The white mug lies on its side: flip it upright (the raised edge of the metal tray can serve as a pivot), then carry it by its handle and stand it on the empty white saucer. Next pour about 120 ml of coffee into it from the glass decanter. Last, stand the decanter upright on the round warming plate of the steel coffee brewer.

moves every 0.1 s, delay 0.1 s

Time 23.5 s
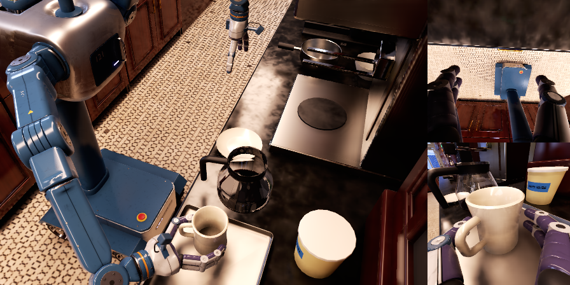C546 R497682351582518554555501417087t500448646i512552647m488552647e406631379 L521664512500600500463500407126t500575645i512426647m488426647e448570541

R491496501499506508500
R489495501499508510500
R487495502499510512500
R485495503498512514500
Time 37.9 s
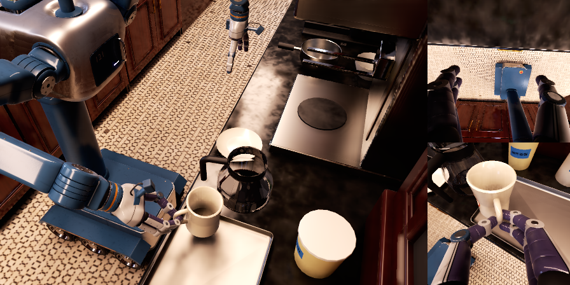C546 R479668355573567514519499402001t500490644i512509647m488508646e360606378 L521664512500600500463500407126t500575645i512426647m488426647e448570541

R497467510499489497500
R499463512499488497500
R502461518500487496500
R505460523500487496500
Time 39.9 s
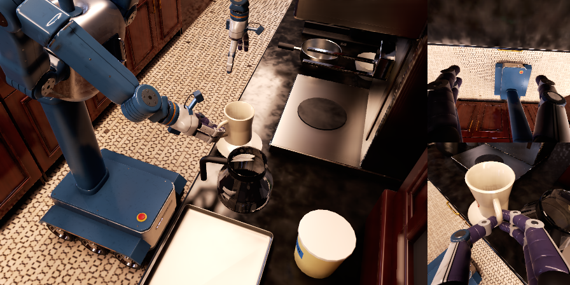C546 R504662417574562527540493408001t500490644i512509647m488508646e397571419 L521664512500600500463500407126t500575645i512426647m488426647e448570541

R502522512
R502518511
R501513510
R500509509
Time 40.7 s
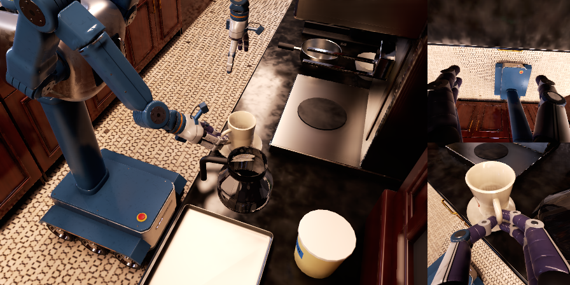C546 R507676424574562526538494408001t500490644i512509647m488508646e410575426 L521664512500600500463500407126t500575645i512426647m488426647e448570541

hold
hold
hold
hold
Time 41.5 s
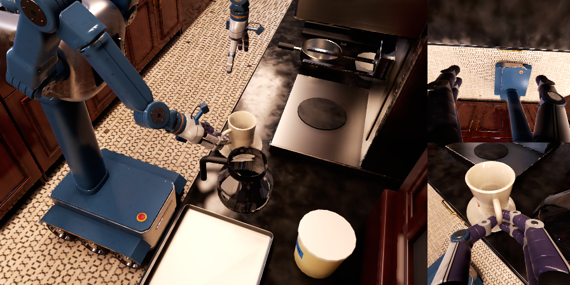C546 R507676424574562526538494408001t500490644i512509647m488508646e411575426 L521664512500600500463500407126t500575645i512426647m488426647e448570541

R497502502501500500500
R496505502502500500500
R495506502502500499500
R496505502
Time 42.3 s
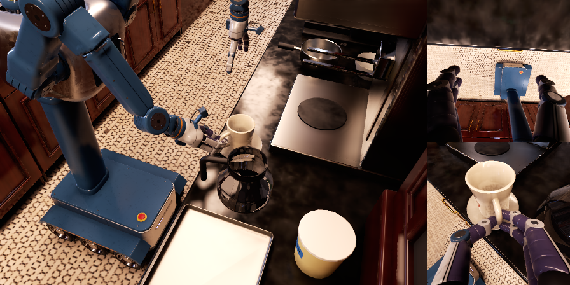C546 R506679425574561528538496408001t500490644i512508647m488508646e413577425 L521664512500600500463500407126t500575645i512426647m488426647e448570541

hold
R498498501
R498499501500500500500t500518491i500480488m500485493
R498499501t500506497i500493496m500495498
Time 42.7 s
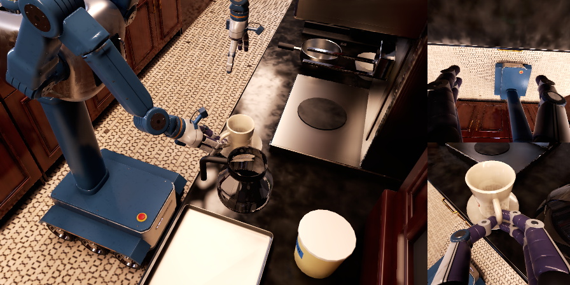C546 R506680425574561528538496408001t500490644i512508647m488508646e413577425 L521664512500600500463500407126t500575645i512426647m488426647e448570541

Rt500499500i500501500m500501500
Rt500497500i500503500m500503500
Rt500495500i500505500m500505500
Rt500482500i500518499m500519500
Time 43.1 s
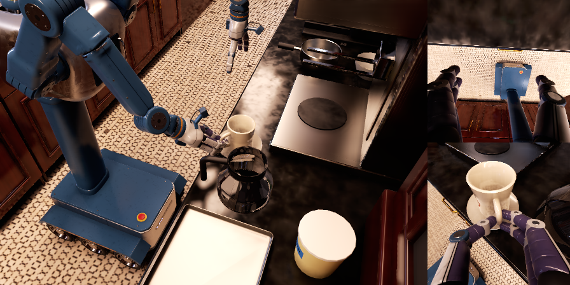C546 R506679425574562528538496408005t500488645i512511647m488509646e413577425 L521664512500600500463500407126t500575645i512426647m488426647e448570541

R498499501t500469500i500529499m500530500
Rt500463501i500536500m500537501
Rt500462500i500539499m500539500
Rt500469500i500530500m500533500
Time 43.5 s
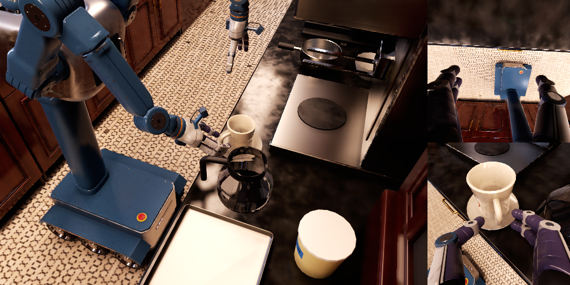C546 R506679425574562528538496408057t500461646i512535647m488535647e413577425 L521664512500600500463500407126t500575645i512426647m488426647e448570541

Rt500482499i500521499m500522499
Rt500491499i500511499
Rt500497500
Rt500498500m500502500
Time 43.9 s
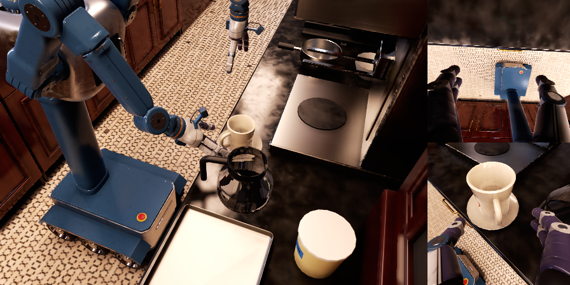C546 R506679425574562528538496408118t500432645i512566647m488567647e413577425 L521664512500600500463500407126t500575645i512426647m488426647e448570541

Ri500501500
hold
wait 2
R497499501
hold
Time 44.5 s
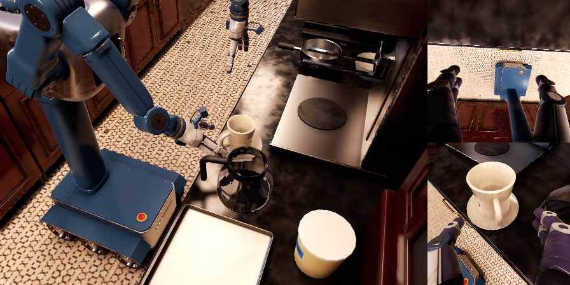C546 R506679425574562528538496408122t500430645i512569646m488569647e413577425 L521664512500600500463500407126t500575645i512426647m488426647e448570541

R497498500
R495496499
R492491496
R488482492501499499500
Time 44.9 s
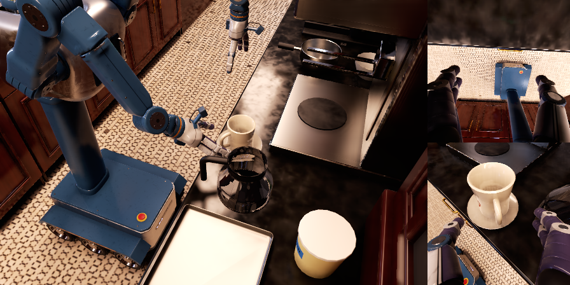C546 R505678424574561528538496408122t500430645i512569646m488569647e411576424 L521664512500600500463500407126t500575645i512426647m488426647e448570541

R487473488502497497500
R488464484504494495500
R491458480505491494500
R493458472506489493500
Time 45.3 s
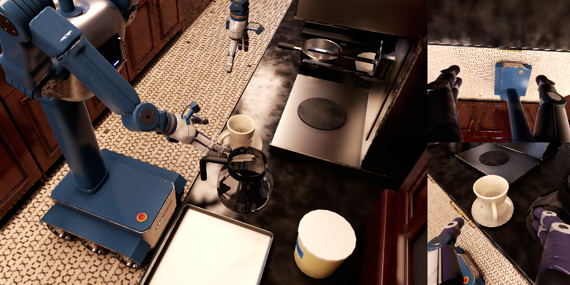C546 R501668420575557534542498410122t500430645i512569646m488569647e398574414 L521664512499600500463500407126t500575645i512426647m488426647e448570541

R494464465507489491500
R495475456508490490500
R496486449508491490500
R498496447507493490500
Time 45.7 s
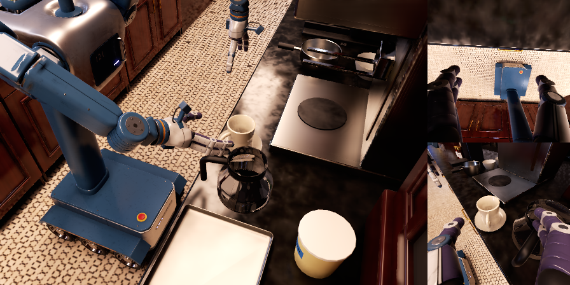C546 R500652406575543551556500417122t500430645i512569646m488569647e386583396 L521664512500600500463500407126t500575645i512426647m488426647e448570541

R500502448507493490500
R504509454505493490500
R508515461503494490500
R512519475501495492500
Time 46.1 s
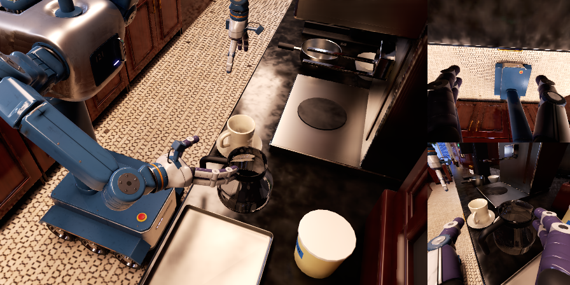C546 R501653383573526563565499424122t500430645i512569646m488569647e394598386 L521664512500600500463500407126t500575645i512426647m488426647e448570541

R513521486500495493500
R512520494499496494500
R509516499499498496500
R505510500499499497500
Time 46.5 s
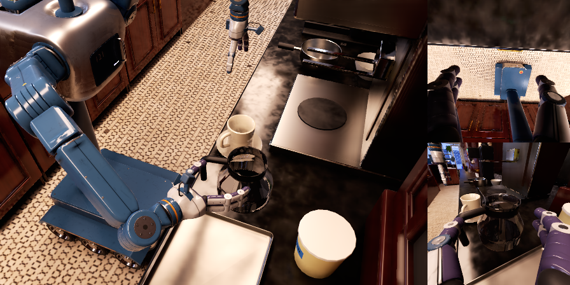C546 R507661375570519569571493430122t500430645i512569646m488569647e409613386 L521664512500600500463500407126t500575645i512426647m488426647e448570541

R501506501
hold
hold
hold
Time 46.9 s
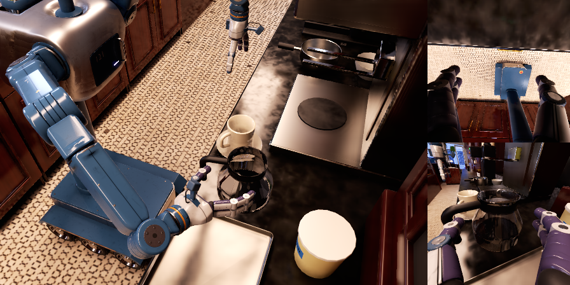C546 R509665375569517571573490432122t500430645i512569646m488569647e414618387 L521664512500600500463500407126t500575645i512426647m488426647e448570541

hold
R497499500
R497499499
hold
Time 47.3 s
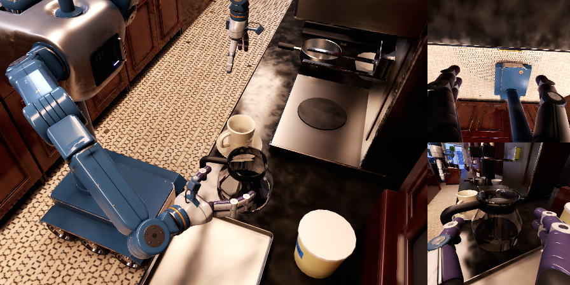C546 R510665375569517570572490432122t500430645i512569646m488569647e414618387 L521664512500600500463500407126t500575645i512426647m488426647e448570541

hold
hold
R500499505499500500500
R503500509499498500500
R508502514499497500500
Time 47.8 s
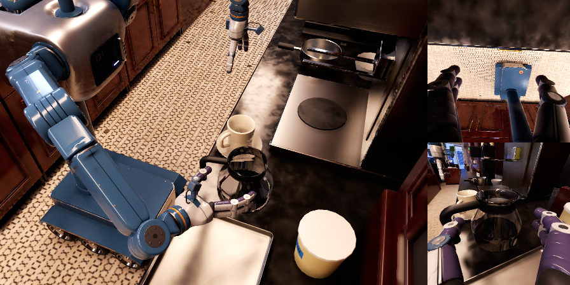C546 R510665375569517571573490432122t500430645i512569646m488569647e414619387 L521664512500600500463500407126t500575645i512426647m488426647e448570541

R513504519500496500500
R514505523500497500500
R513506525500498500500
R511504522500499500500
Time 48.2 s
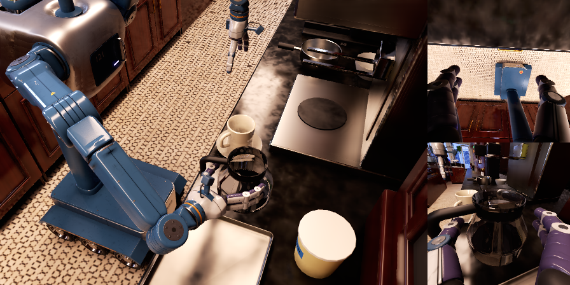C546 R517667382564518575577490437122t500430645i512569646m488569647e421623391 L521664512500600500463500407126t500575645i512426647m488426647e448570541

R509503519
R506502516
R503503513
R500502510
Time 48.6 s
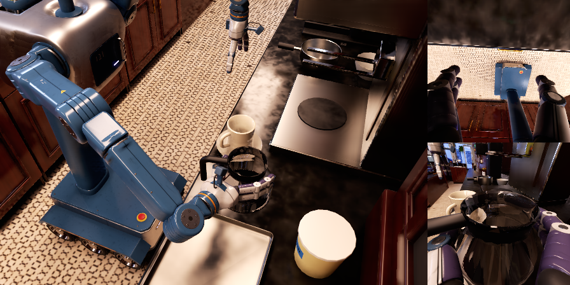C546 R523669390563518576578489438122t500430645i512569646m488569647e426624395 L521664512500600500463500407126t500575645i512426647m488426647e448570541

R498501507
hold
hold
hold
